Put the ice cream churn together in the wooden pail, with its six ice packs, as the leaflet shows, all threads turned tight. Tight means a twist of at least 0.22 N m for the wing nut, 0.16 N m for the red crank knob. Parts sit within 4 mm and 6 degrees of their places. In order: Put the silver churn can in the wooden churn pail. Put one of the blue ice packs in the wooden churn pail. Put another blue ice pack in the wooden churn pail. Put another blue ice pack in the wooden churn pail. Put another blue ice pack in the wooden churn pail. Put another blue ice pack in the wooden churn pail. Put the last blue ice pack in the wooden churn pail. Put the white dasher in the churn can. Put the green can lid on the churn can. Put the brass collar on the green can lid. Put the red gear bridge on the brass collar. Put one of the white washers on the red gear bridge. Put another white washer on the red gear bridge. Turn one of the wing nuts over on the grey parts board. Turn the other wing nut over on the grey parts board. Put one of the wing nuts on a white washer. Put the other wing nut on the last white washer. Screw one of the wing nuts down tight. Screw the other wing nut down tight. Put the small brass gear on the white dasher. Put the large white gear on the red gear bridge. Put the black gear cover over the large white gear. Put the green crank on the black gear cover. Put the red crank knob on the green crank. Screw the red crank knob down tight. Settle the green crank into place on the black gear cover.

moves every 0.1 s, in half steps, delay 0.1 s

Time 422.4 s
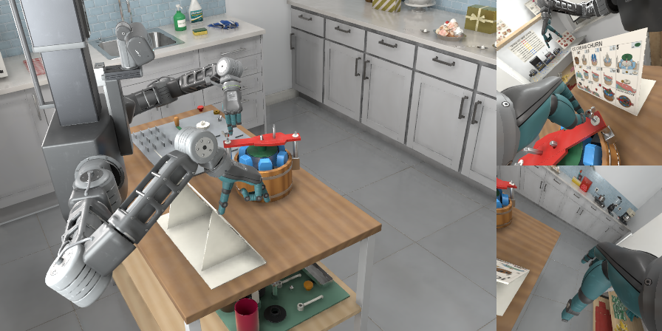C531 R484669493499600500594501535072t515488623i516605624m507544575r490540566e402665434 L471692639500599490490510599000t515460624i516447625m507455563r490457555e401682710

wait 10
L501500502
L502502501499500498500
L502508501
L500514500
L498516501
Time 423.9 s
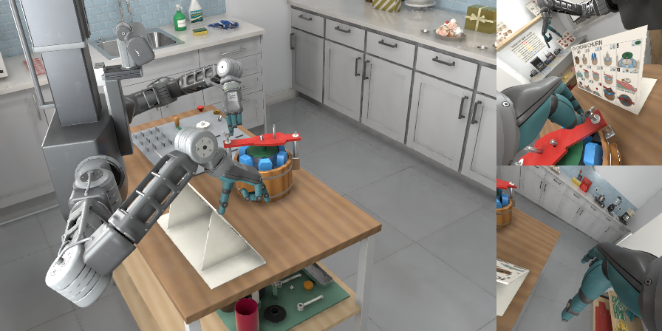C531 R484669493499600500594501535072t515488623i516605624m507544575r490540566e402665434 L471694640501599489490511599000t515460624i516447625m507455563r490457555e400683710

L500512500
L500506500
hold
hold
hold
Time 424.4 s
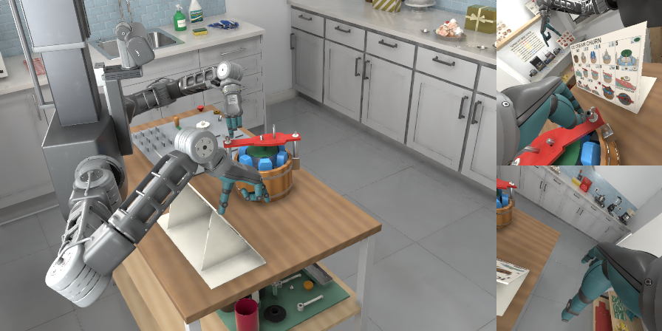C531 R484669493499600500594501535072t515488623i516605624m507544575r490540566e402665434 L471696640501599489490511599000t515460624i516447625m507455563r490457555e400683710

hold
hold
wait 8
L500504500
L500508500
L500508500
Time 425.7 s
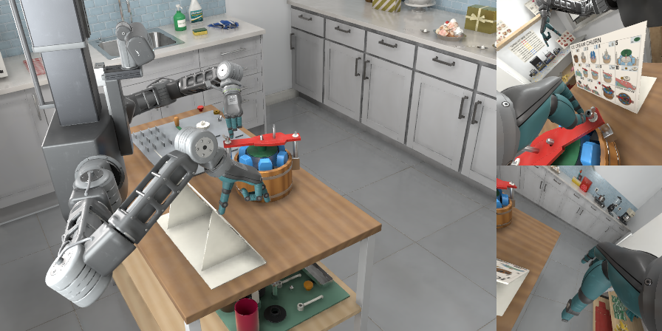C531 R484669493499600500594501535072t515488623i516605624m507544575r490540566e402665434 L471697640501599489490511599000t515460624i516447625m507455563r490457555e399683710

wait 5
Lt503489496
Lt501495499i501506498
Lt500501500i500499500
Lt500502500i500497500
Lt500504500i499495500
Lt500506500i499493500m500500502r500501503
Lt500506500m500500504r500503506
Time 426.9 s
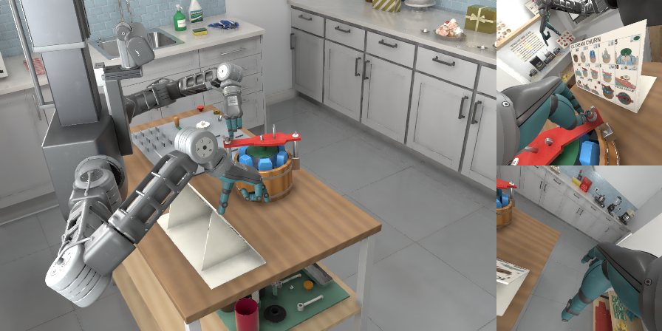C531 R484669493499600500594501535072t515488623i516605624m507544575r490540566e402665434 L471697640501599489490511599000t515463624i516444625m507455563r490457555e399683710

Lt500503500i500497500m500501504r500502508
Li500499500m500501507r500502506
Lm500500504r500500504
Lm499499504r500500503
Lm499500502
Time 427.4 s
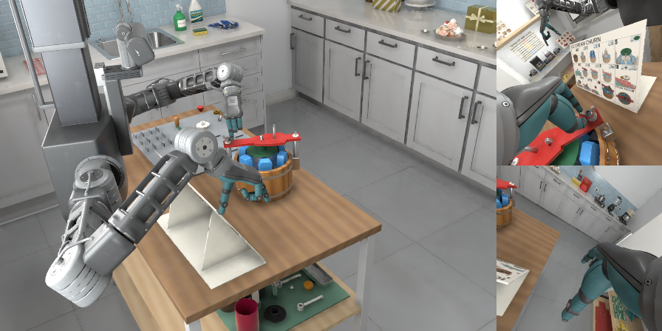C531 R484669493499600500594501535072t515488623i516605624m507544575r490540566e402665434 L471697640500599489490511599005t515468624i516438626m507456571r490460564e399683710

Lm500500502
Lm500500502
Lm500500502
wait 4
L500478500
L500454500
